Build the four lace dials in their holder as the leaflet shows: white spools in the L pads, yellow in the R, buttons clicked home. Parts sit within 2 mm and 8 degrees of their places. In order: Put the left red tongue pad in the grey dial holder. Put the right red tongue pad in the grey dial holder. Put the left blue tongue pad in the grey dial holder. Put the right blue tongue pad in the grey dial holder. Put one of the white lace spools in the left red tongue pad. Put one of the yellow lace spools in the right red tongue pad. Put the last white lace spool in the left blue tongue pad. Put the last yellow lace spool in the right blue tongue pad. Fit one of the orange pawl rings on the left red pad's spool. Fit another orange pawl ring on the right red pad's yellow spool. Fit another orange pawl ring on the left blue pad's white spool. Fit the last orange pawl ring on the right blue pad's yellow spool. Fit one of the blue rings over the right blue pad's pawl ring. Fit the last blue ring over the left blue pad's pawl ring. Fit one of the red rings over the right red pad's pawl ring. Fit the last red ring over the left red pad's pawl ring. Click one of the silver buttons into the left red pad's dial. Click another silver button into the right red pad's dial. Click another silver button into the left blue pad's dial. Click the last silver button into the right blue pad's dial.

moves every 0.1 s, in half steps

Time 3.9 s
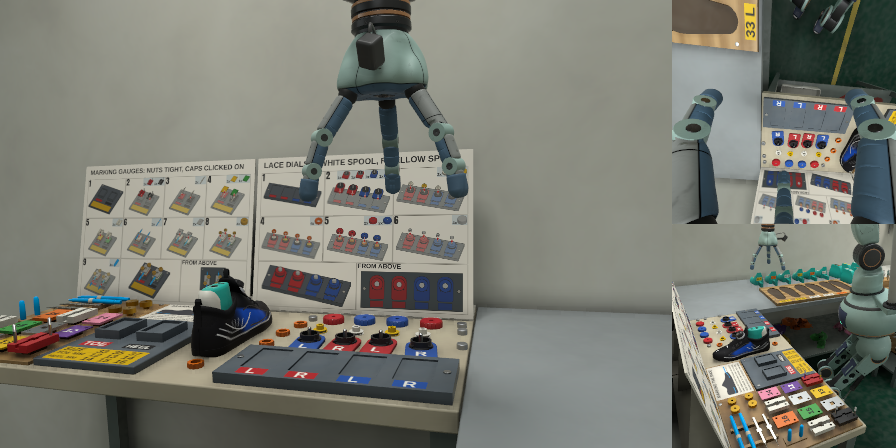C506 R512505386500600500425500566142t500418647i571541647m429541647e461405326

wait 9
R502500499t500501500i499500500m501500500
R506506488500496500500t500512500i490494500m510494500
R512512475500490500500
R521522461500482500500t500510499i491495499m509495499
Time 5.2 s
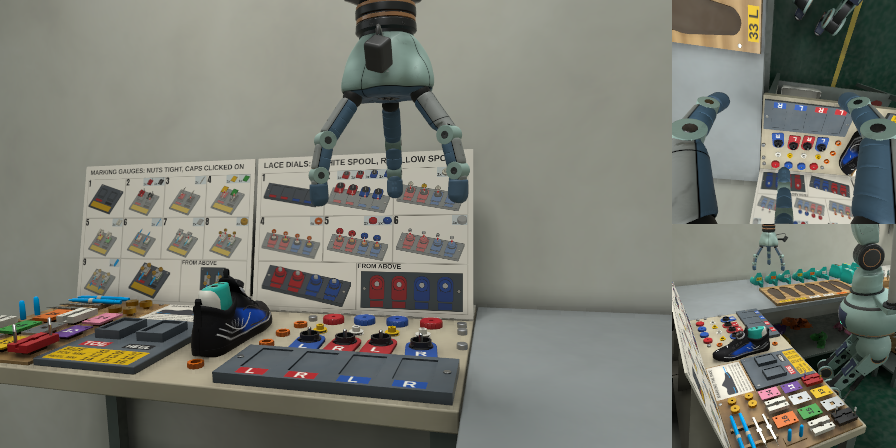C506 R514506383500600500422500563128t500428647i562536647m438536647e461405325

R528530446500476500500t500507499i491495499m509495499
R535536434500472500500t500506500i490495500m510495500
R540540425499468498500t500505500i490494500m510494500
R538538429499470498500t500506500i489494500m511494500
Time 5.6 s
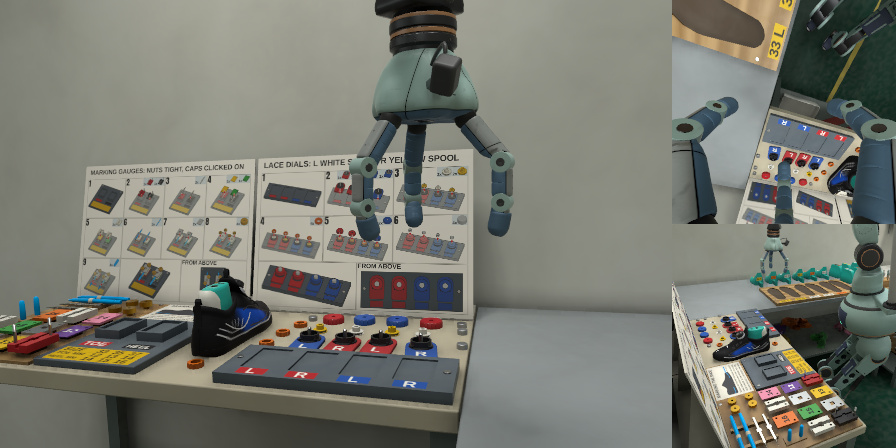C506 R521514369500600500411499545106t500436647i551530647m449530647e464405323

R531530439499474498500t500507500i490494500m510494500
R524520454499480498500t500508500i490494500m510494500
R517512469499488498500t500509500i490494495m510494495
R507506483500494500500t500509500i490494492m510494492
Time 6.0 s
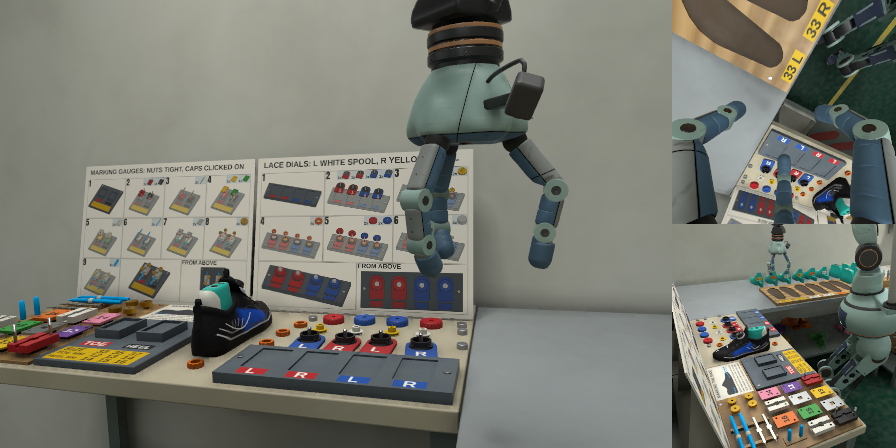C506 R527519359500600500405500531080t500446647i539523646m461523646e467405321

Rt500509500i488493487m512493487
Rt500511495i490494490m510494490
Rt500512492i495497494m505497494
Rt500512489i497498498m503498498
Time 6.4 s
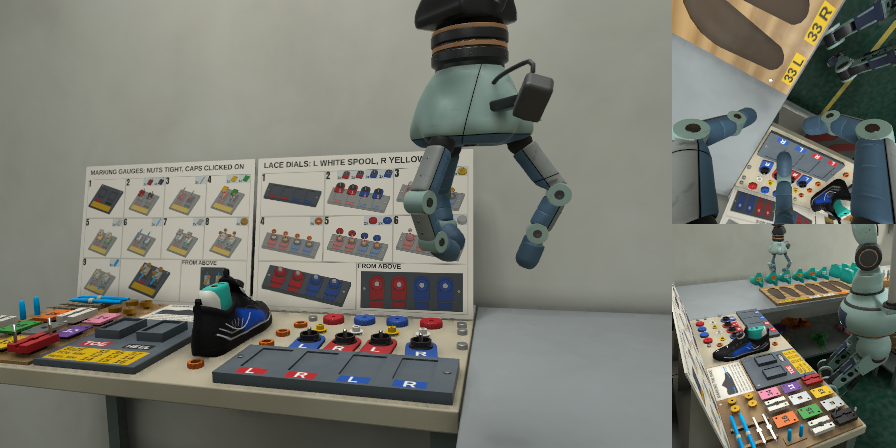C506 R527519358500600500405500530051t500460642i526515633m474515633e467405321

Rt500513491i497498500m503498500
Rt500509495i499500500m501500500 B502501505
Rt500505501i492495496m508495496 B508505517
Rt500494503i499500500m501500500 B517511532
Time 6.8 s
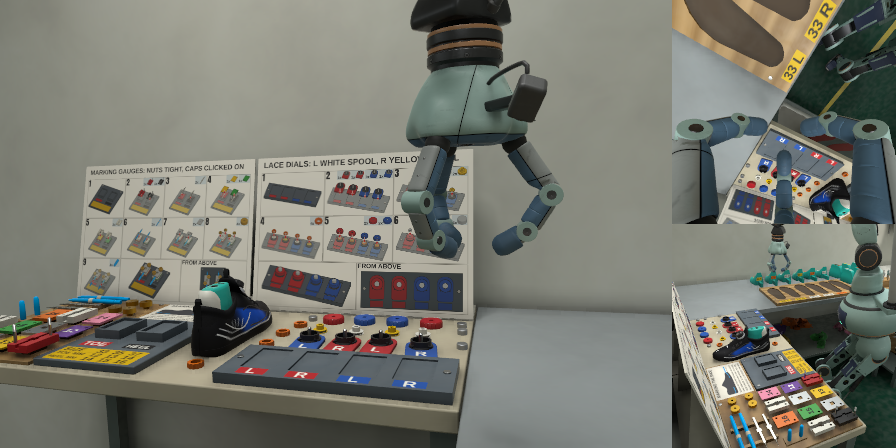C506 R526519361500600501404500528038t500472634i523513632m477513632e467405323

Rt500498498 B524516547
Rt500501497 B529520559
Rt500504497 B532523565
Ri501500500m499500500 B534524568
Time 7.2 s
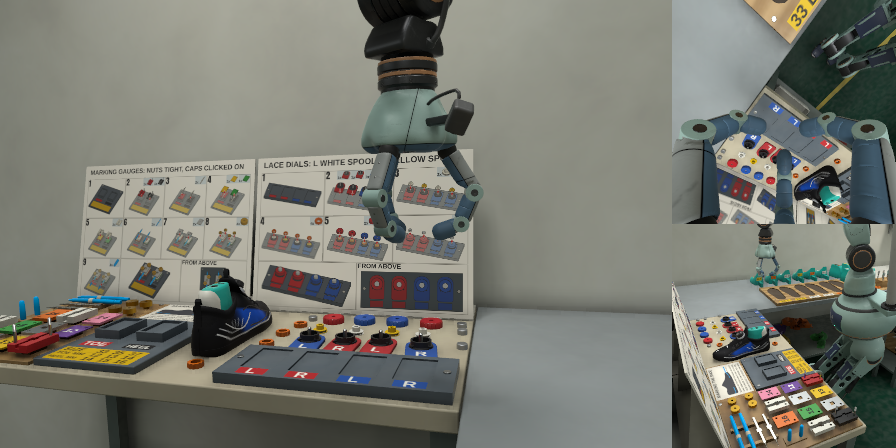C506 R519519385500600500401500514039t500470633i523514632m477514632e464405342

Rt500502499 B533523567
Rt500501500 B530520561
B525517551
B518512537
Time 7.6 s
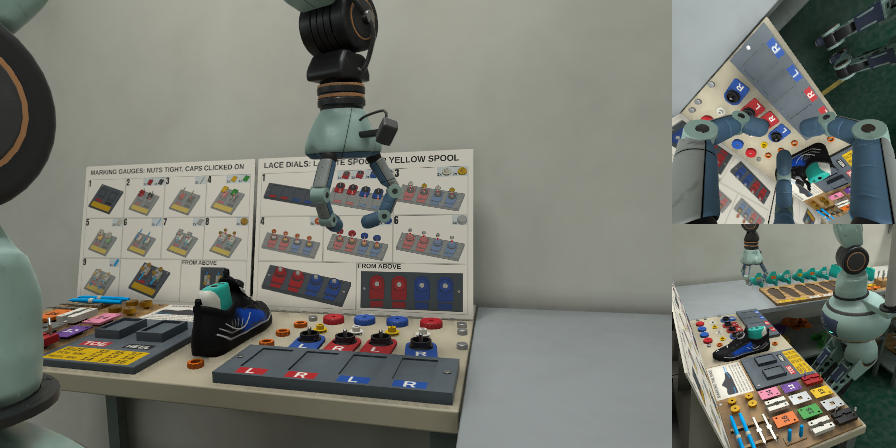C506 R501520418500600500400500493038t500473633i523514632m477514632e458405362

B510507521
hold
hold
hold
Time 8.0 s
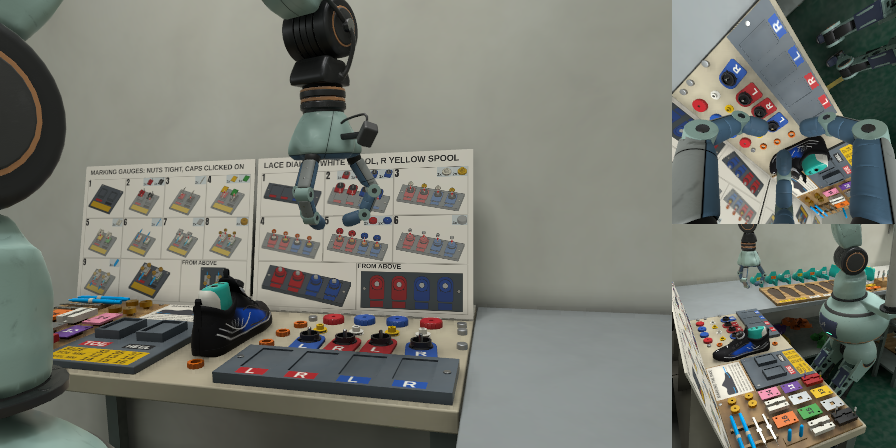C506 R497519423500600500401500489038t500473633i523514632m477514632e456405365

hold
hold
hold
hold
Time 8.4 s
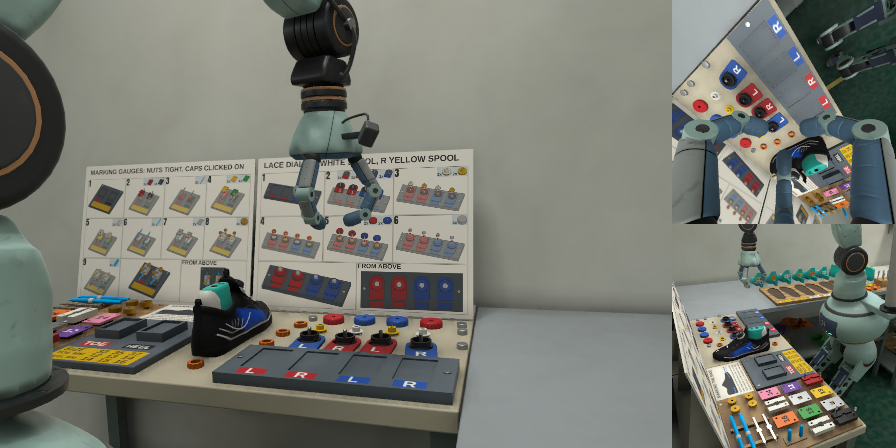C506 R497519423500600500401500489038t500473633i523514632m477514632e456405365

R505508507
R513520516
R521532524
R527544531
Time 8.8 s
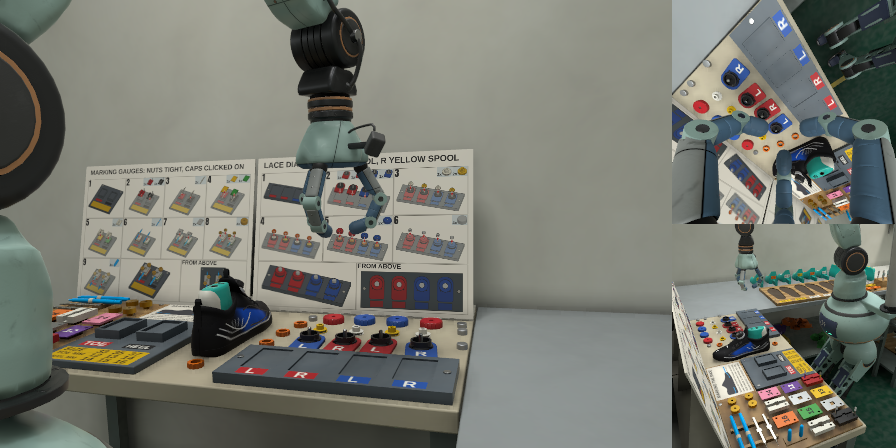C506 R499523426500600500401500489038t500473633i523514632m477514632e459408370

R532558538
R537566544
R537568544
R537570542
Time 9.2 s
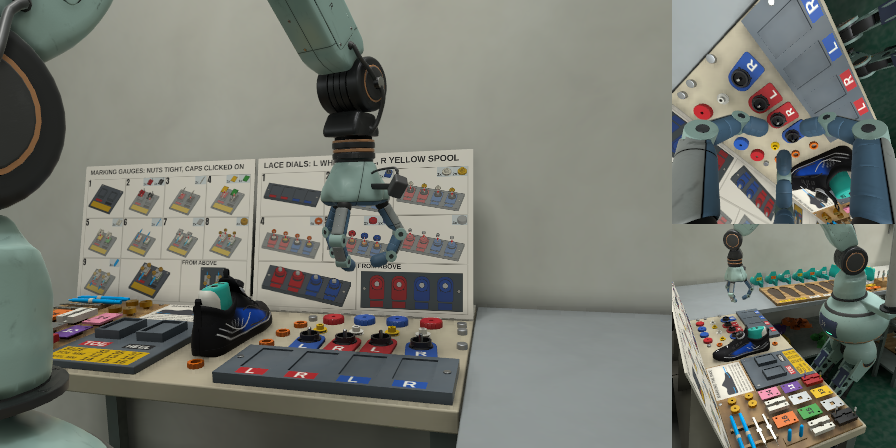C506 R507537435499600500401499489038t500473633i523514632m477513632e468418382

R534570540
R532572537
R524568528502498498500
R514560518
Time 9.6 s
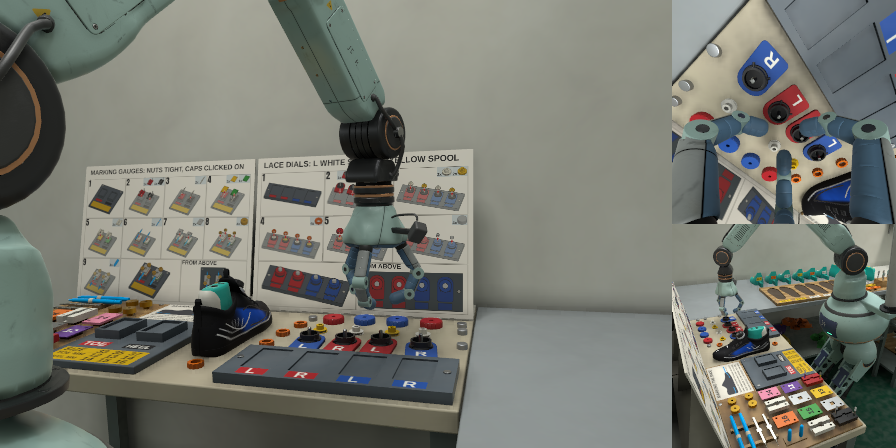C506 R514553443500600500401500489038t500473633i523514632m477513632e476430392

R505544507
R502528502
R500514500
hold
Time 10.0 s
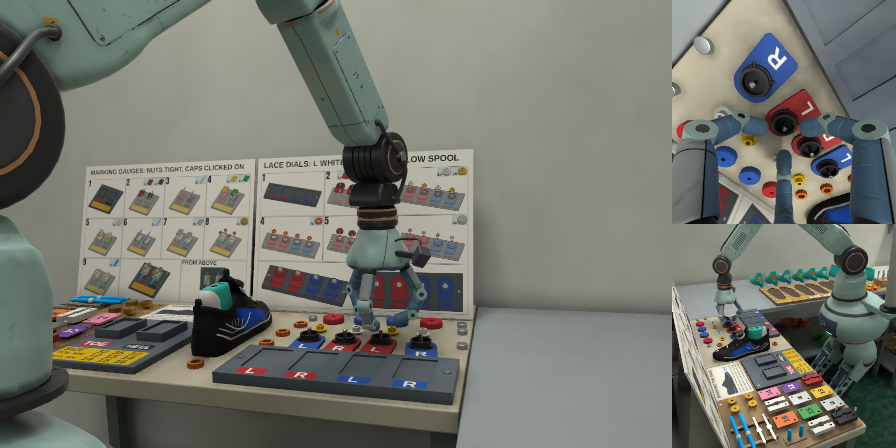C506 R514560444500600500401500488038t500473633i523514632m477513632e478435395

hold
hold
R500508498
R500516498500502500500
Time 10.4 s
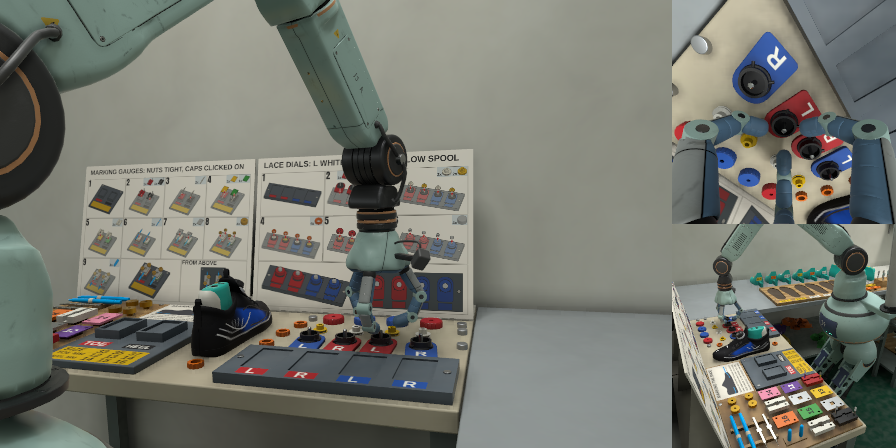C506 R514561444500600500401500488038t500473633i523514632m477513632e478435395

R500522498
R500522500
R500520500
R500514500
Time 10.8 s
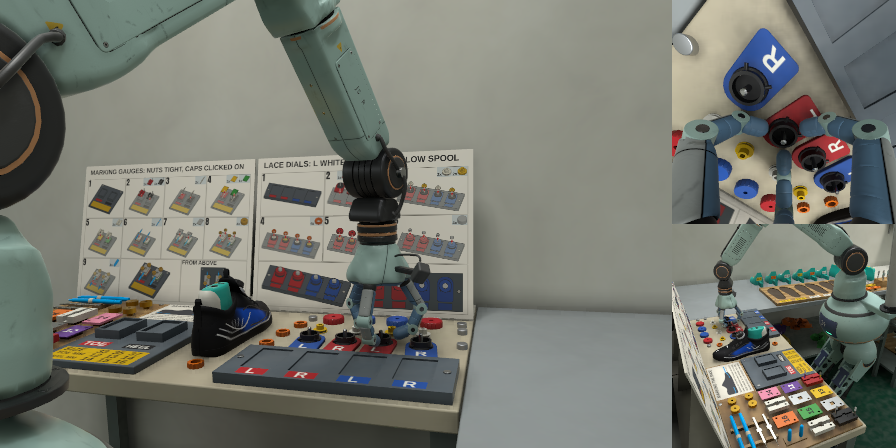C506 R514566444500600500401500489038t500473633i523514632m477513632e479438397

hold
R500502500
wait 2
Rt500505500i496498500m504498500
hold
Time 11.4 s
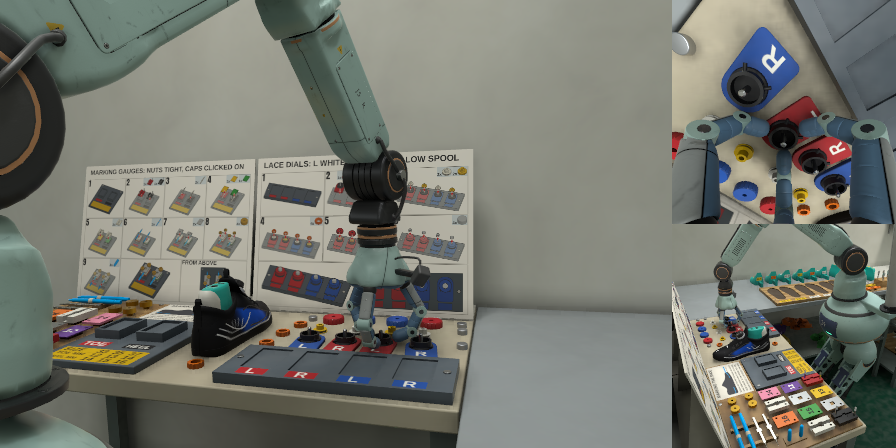C506 R514566444500600500401500489034t500475633i522513632m478513632e480438397

Ri496498500m504498500
Rt500503500i496498500m504498500
Rt500503500i496497500m504498500
Rt500499499i499499499m501499499
Rt500501498i496497497m504497497
Rt500503497i493496495m507496495
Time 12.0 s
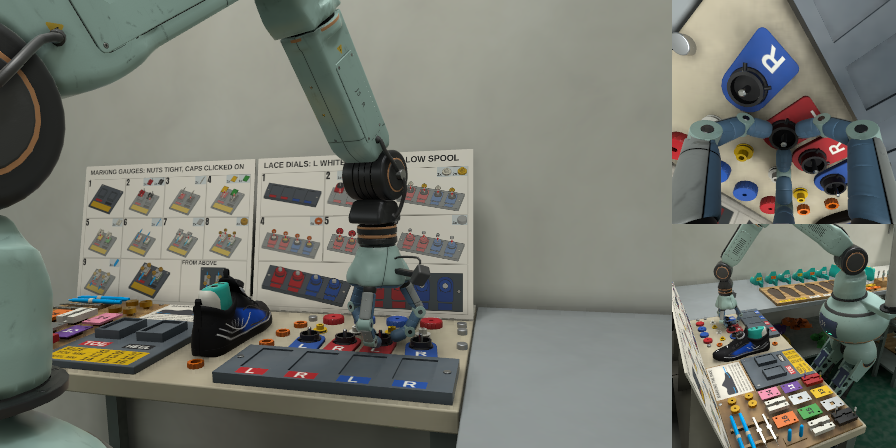C506 R514566444500600500401500489029t500477633i520511633m481511633e480438397

R500498500t500505498
R500492500t500506497i492496496m508496496
R498484500t500505498m506497498
R491470498
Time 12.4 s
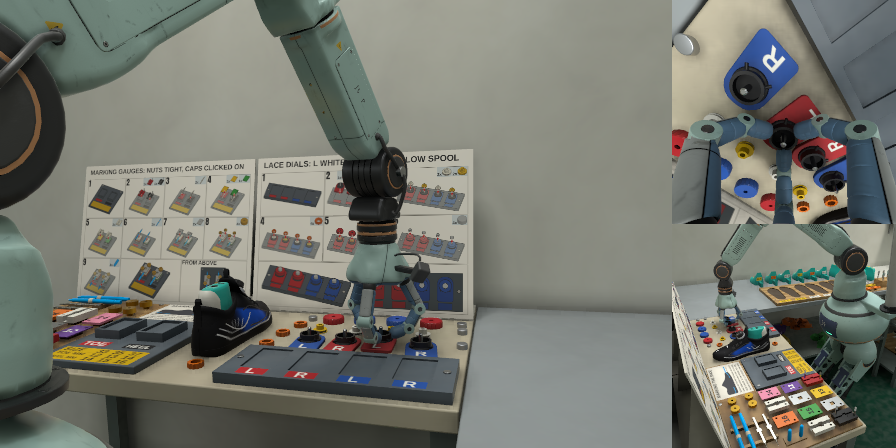C506 R514564444500600500401500489026t500478632i518510631m483510631e479437396

R480458492
R456462482500498500500m506496497
R434474474
R422486469
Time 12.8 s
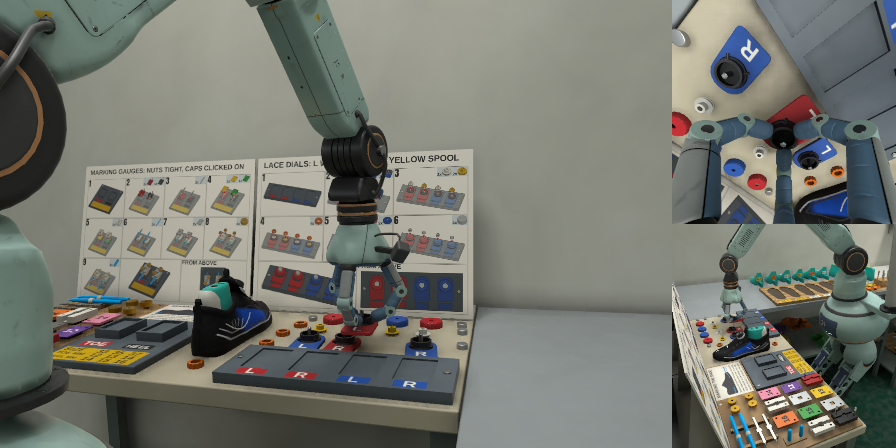C506 R505557440501600501401501488025t500478632i518510632m483510632e473428392

R418496467498498502500
R418502467
R418504467
R425504470500498500500
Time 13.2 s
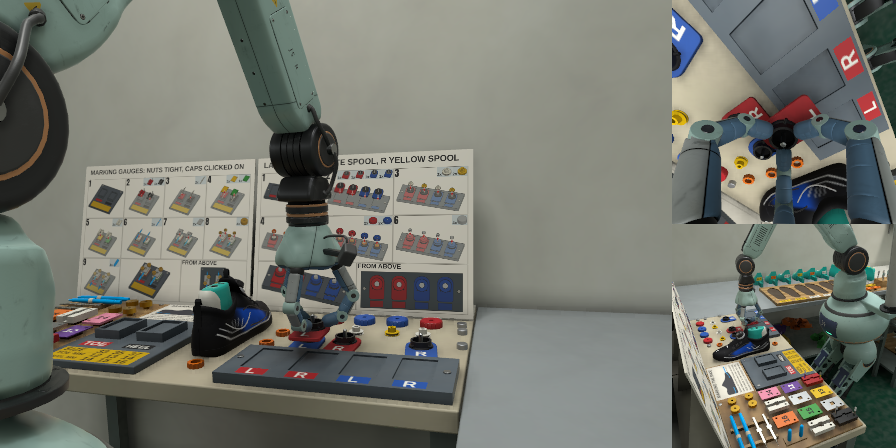C506 R487557433500600500401500488025t500478632i518510632m483510632e464422389

R434504474
R449508480
R465510487
R482514493
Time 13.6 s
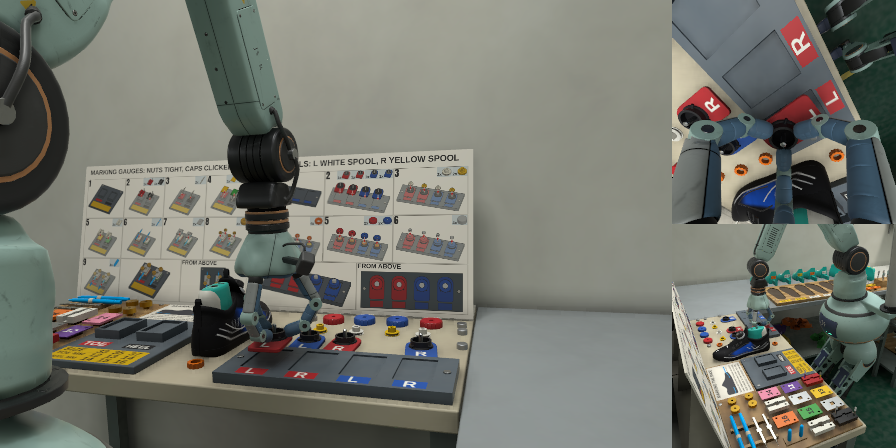C506 R476558428501600500401501487025t500478632i518510632m483510632e459419388

R493516497
hold
hold
hold
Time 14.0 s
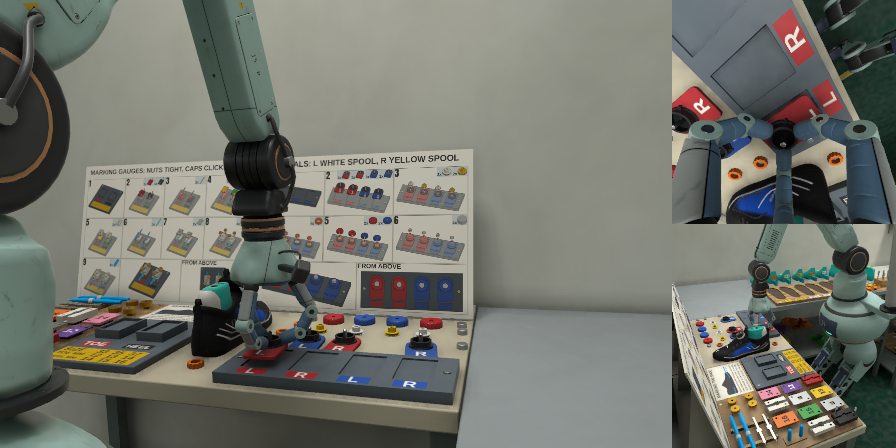C506 R474560428500600500401500487025t500478632i518510632m483510632e459420390

hold
hold
R502504500500506500500
R502506498500512500500
R500508500
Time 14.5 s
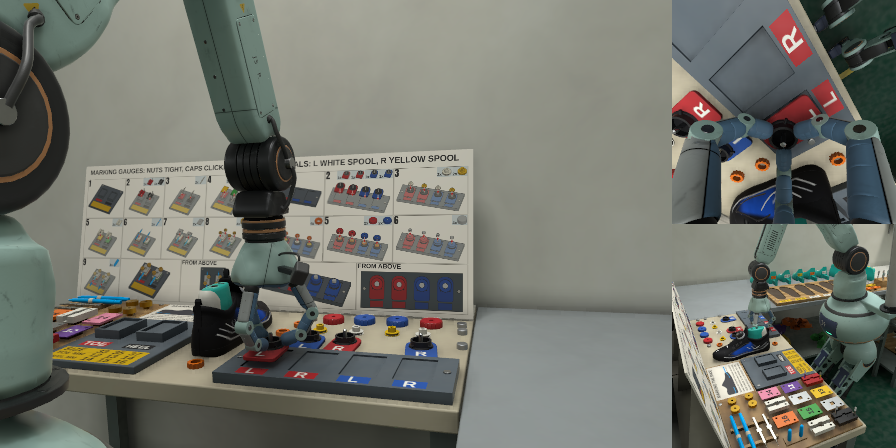C506 R475561428500600500400500491025t500478632i518510632m483510632e460421390

R500510500
R500510500
R500510500i494496497m505495496
hold
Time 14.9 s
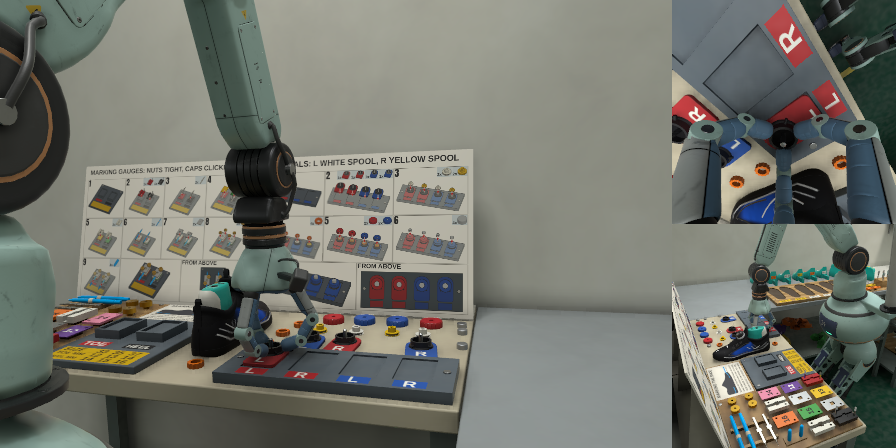C506 R475563428500600500400500492025t500478632i518510632m482510632e460422391

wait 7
Rt500503499i497498499m503498498
Rt500501500i499500500m501500500
Rt500498500i501501500m499501500
Rt500496500i503502500m497501500
Rt500495500i504502500m496502500
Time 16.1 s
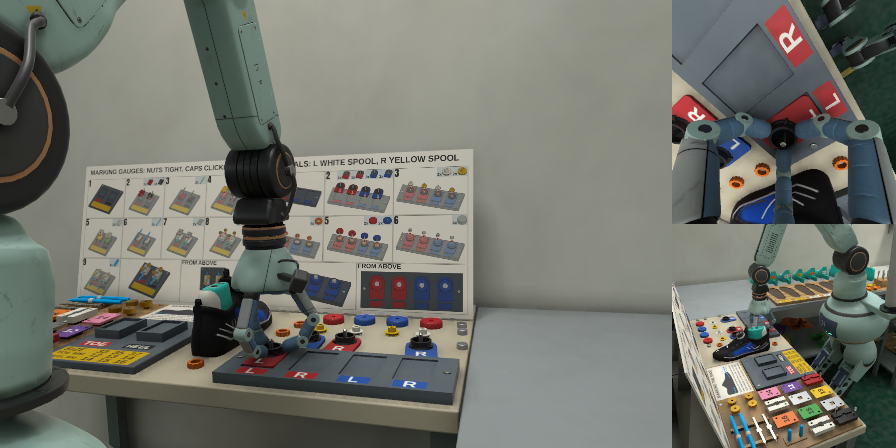C506 R475563428500600500400500492031t500475632i520511632m480511632e460422391

Rt500497500
hold
R500500498i501501500m498501500
R500496498i501501500m499501500
R500488500m499501500
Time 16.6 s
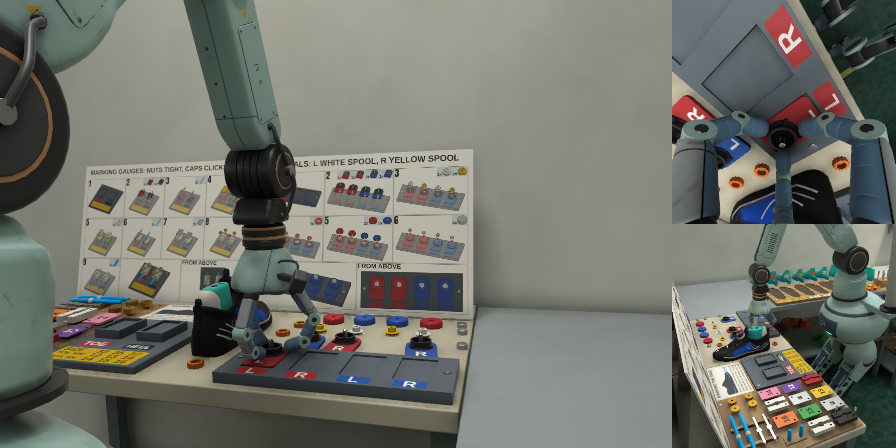C506 R475563428500600500400500492037t500473632i523513632m477512632e460422391

R507478505
R519470513
R533472524
R553486538
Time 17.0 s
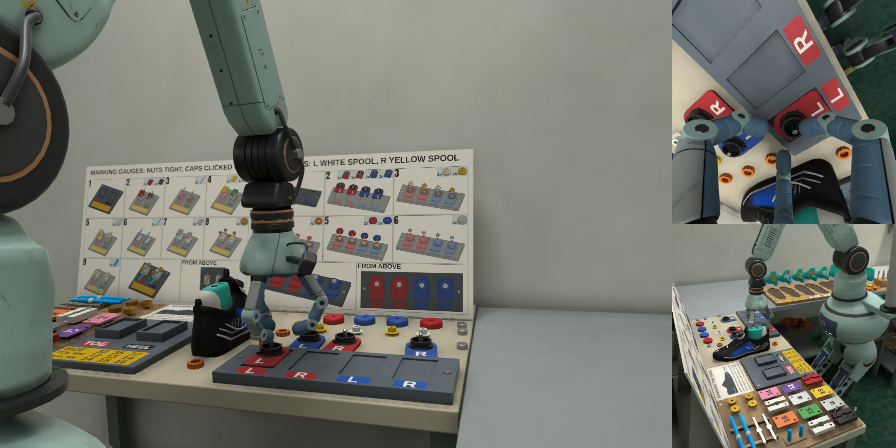C506 R479557430500600500400500492037t500473632i523513632m477513632e461420389

R567498550500498500500
R572506553
R567510548500498500500
R557510542
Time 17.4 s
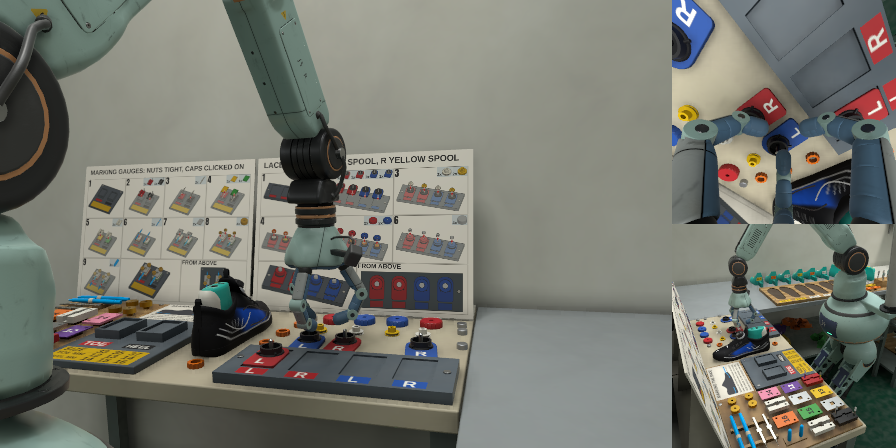C506 R493558441499600500400499491037t500473632i523513632m477513632e468427393

R545510534
R531510522
R519508513
hold
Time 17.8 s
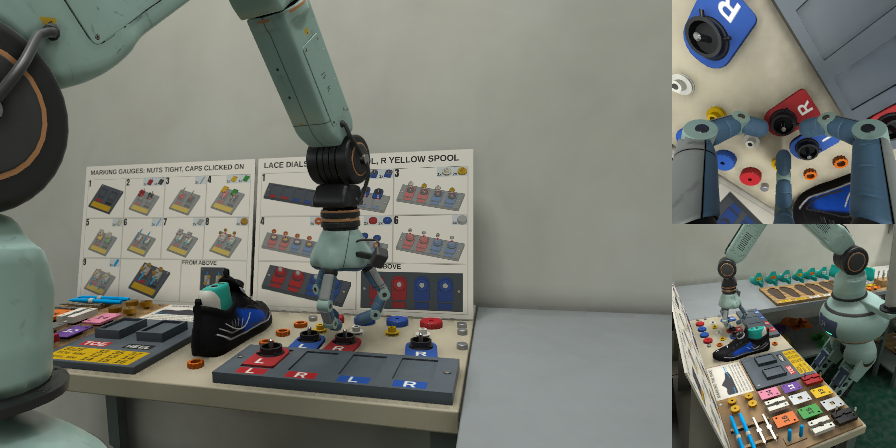C506 R501560447500600500400500490037t500473632i523513632m477513632e472432396

R500502500500498500500
hold
R500500500
R500502500
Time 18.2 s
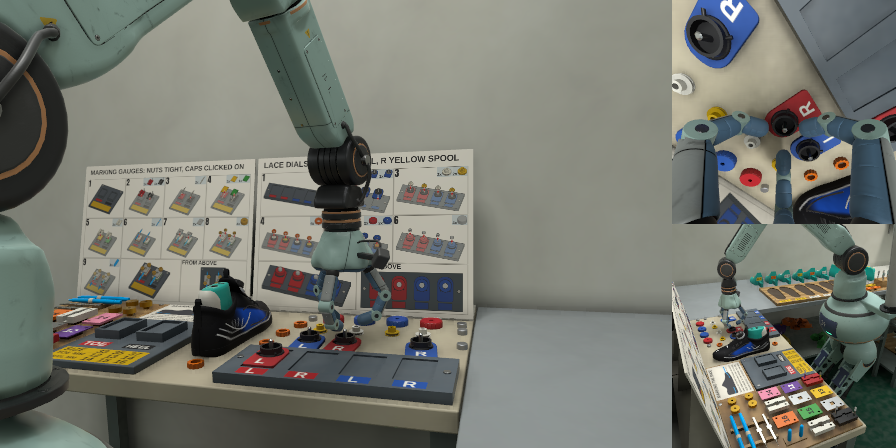C506 R501560447500600500401499489037t500473632i523513632m477513632e472433397

R500510500
R500516498
R500520498
R500522500
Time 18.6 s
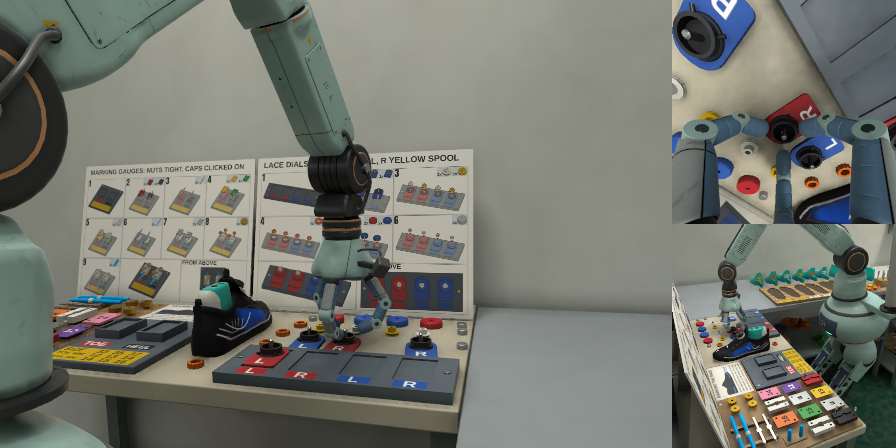C506 R501564446499600500401499489037t500473632i523513632m477513632e473434398

R500518500
R500512500
hold
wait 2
Rt500505500i496498500m504498500
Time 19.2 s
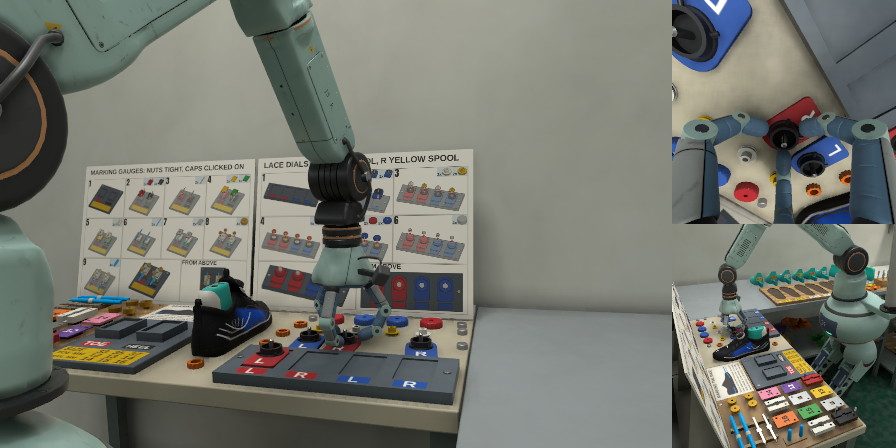C506 R501566447500600500401500489037t500473632i523513632m477513632e473436399

hold
Rt500505500m504498500
Rt500503500i496498500m504498500
Rt500498500i499499500m502499500
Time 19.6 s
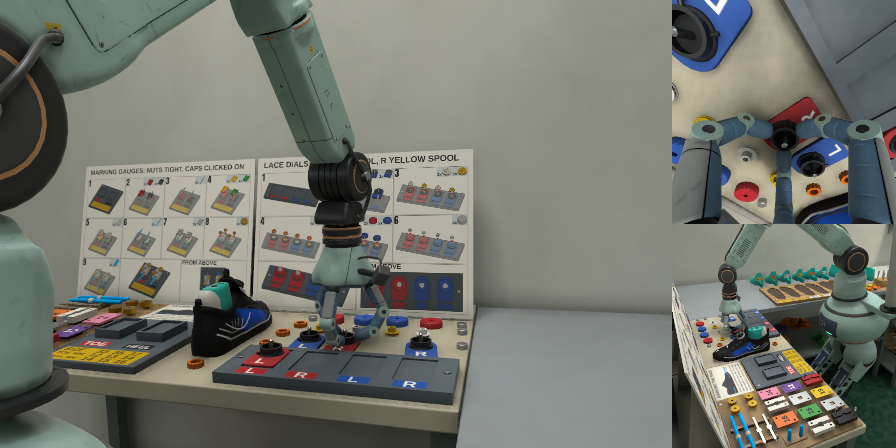C506 R501566447500600500401500489029t500478632i520512632m480511632e473436399

Rt500500499i498498498m503499498
Rt500502498i495497497m505497497
Rt500504498i493496496m507496496
R500496500
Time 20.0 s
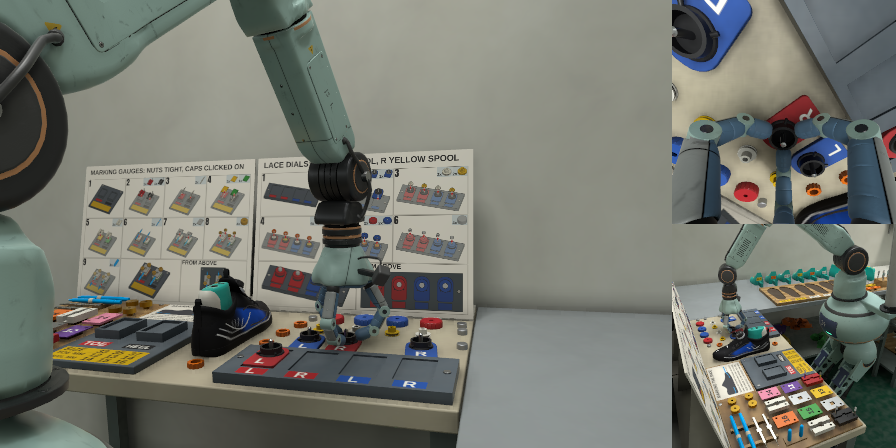C506 R501566447500600500401500489027t500478632i519510632m482510632e473436399

R500490500t500503499i495498498m504498498
R497478495500500498500
R493466483
R485460464500498500500
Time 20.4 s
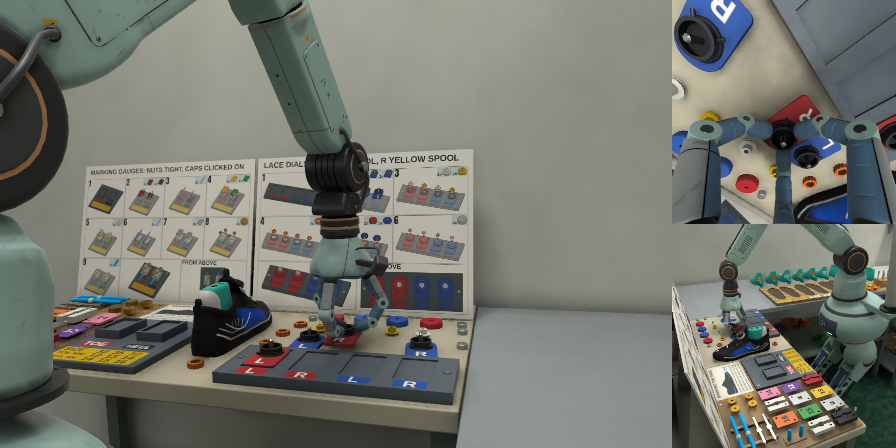C506 R500562445500600500401500489026t500478632i518510632m482510632e472432396

R474466440
R468476423500498500500
R468488421t500504498m504498498
R472498432498498500500m505498498
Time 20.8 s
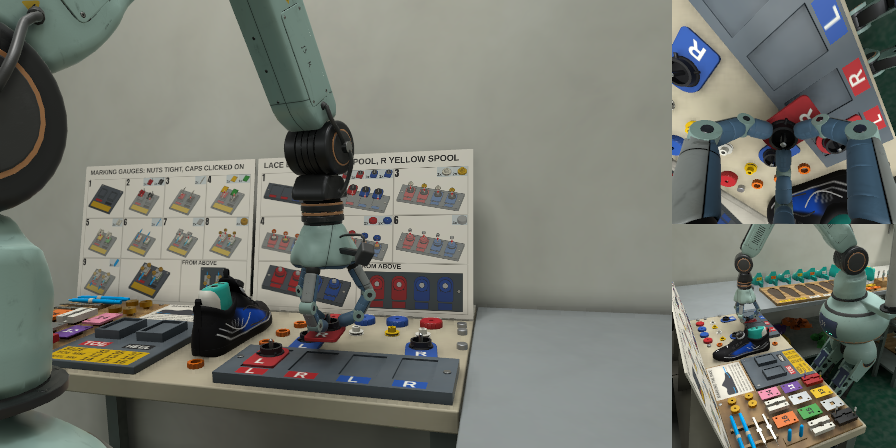C506 R494556430501600501401501488026t500478632i518510632m482510632e467422387

R480510451498496500500
R488518472m505497498
R494520489
R498516498
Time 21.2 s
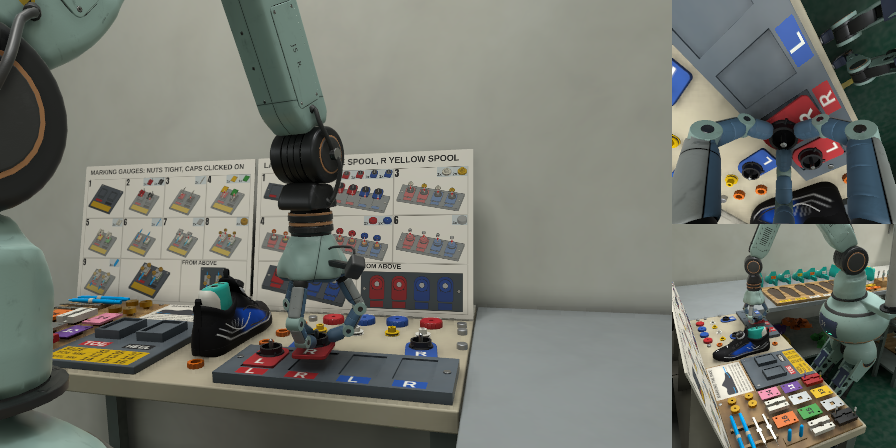C506 R491559423501600500401501486026t500478632i518510632m482510632e467421386

hold
hold
hold
R500502500500502500500
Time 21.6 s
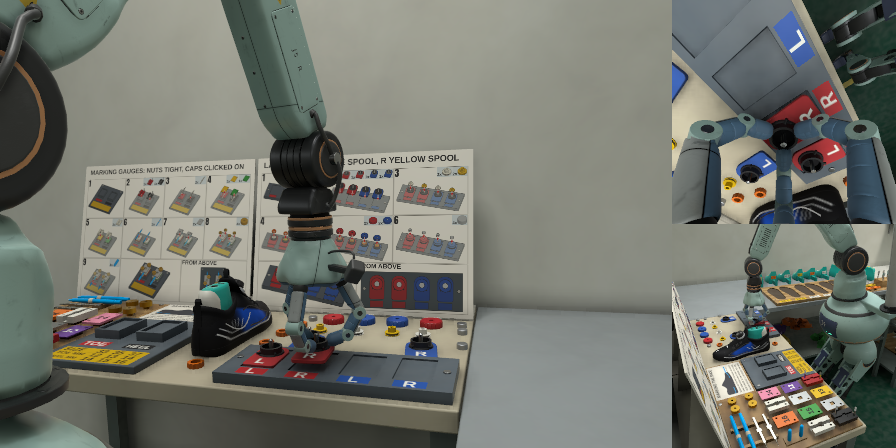C506 R491560423501600500401501486026t500478632i518510632m482510632e467421387

R500504500500508500500
R500506498500512500500
R500510498
R500512500
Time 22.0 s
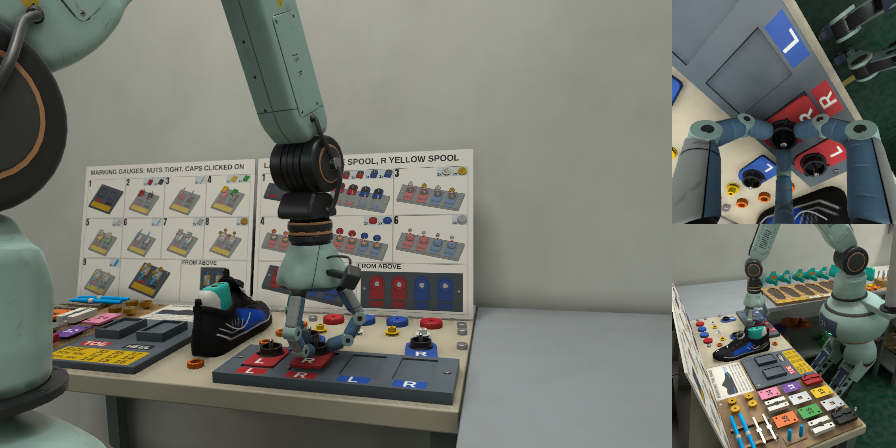C506 R491562422500600500400500492026t500478632i518510632m482510632e468422388

R500510502
R500506500
R500504500
hold
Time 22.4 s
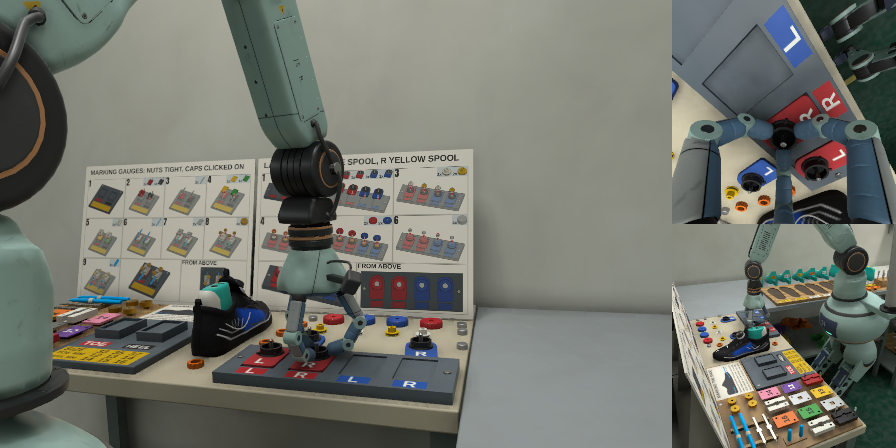C506 R491563423500600500400500492026t500478632i518510632m482510632e468423389

hold
Rt500502499i497498499m503498499
Rt500501500i499500500m501500500
Rt500498500i501501500m499501500
Rt500496500i503502500m497502500
Rt500496500i504502500m496502500
hold
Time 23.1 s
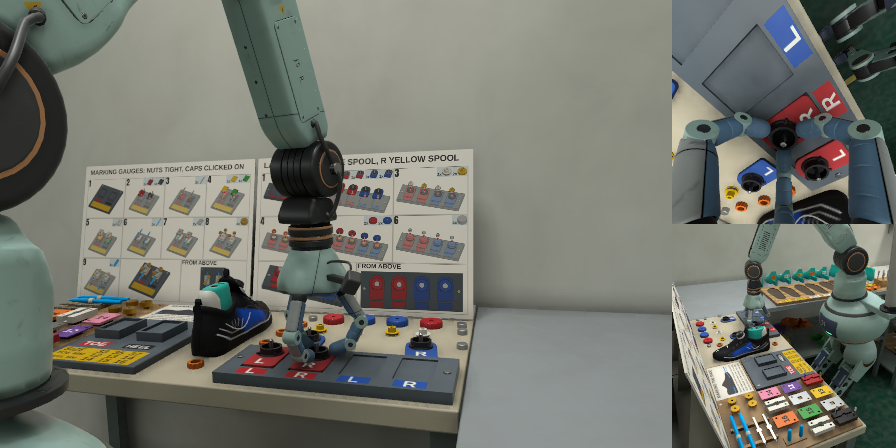C506 R491563423500600500400500492032t500474632i521512632m480512632e469423389

Ri502501500m497502500
Ri501501500
R500496500
R498486502
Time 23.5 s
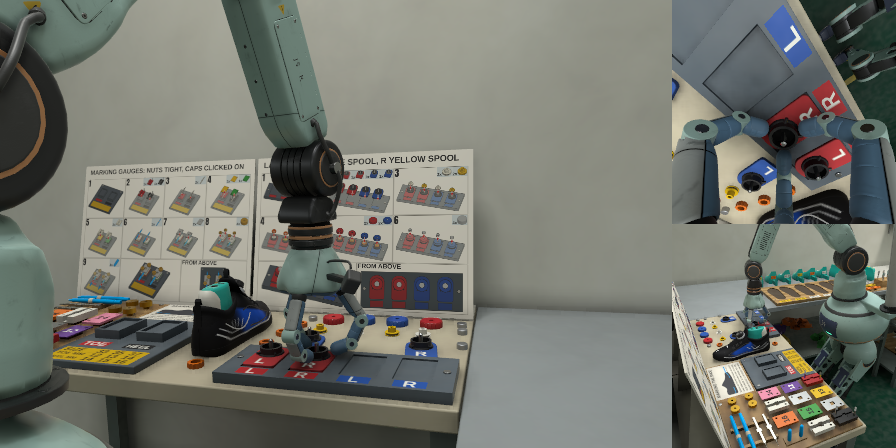C506 R491563423500600500400500492037t500473632i523513632m477513632e468423389

R498478513
R495474536500496500500
R492478561500492502500
R490488584500490502500
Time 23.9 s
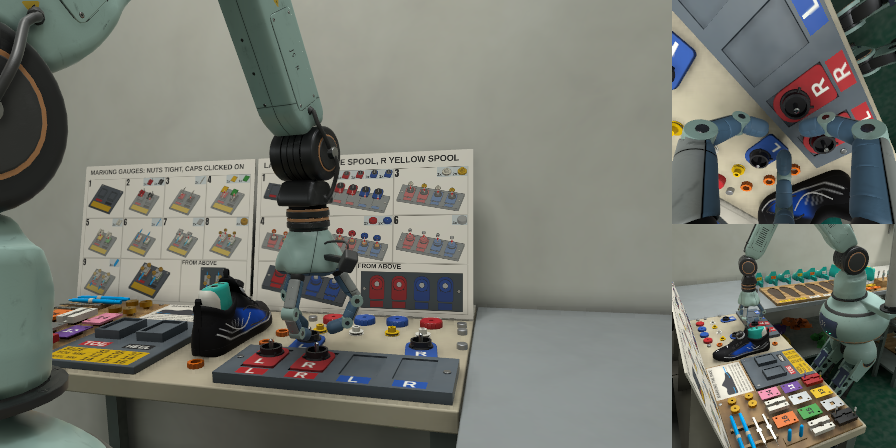C506 R489558432500600500401500488037t500473632i523513632m477513632e466422389

R488496594500490500500
R489502586500492500500
R491508565500494500500
R496514542502494500500
